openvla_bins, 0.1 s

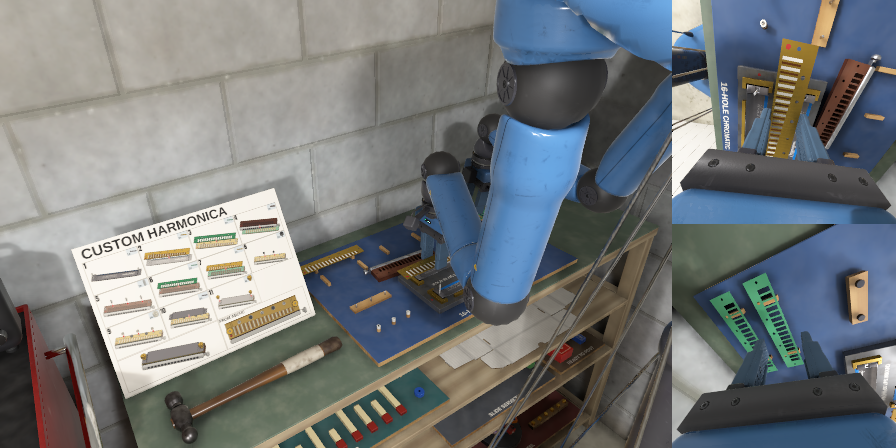R 378 -54 1382, -8 84 54, 36 53 -77, 47. L 225 78 1144, 4 86 52, -52 -42 74, 37. Base. Camera 757, -5 -86 -51

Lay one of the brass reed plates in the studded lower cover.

127 131 131 126 124 117 129 146 130 122 128 128 128 89 128 128 128
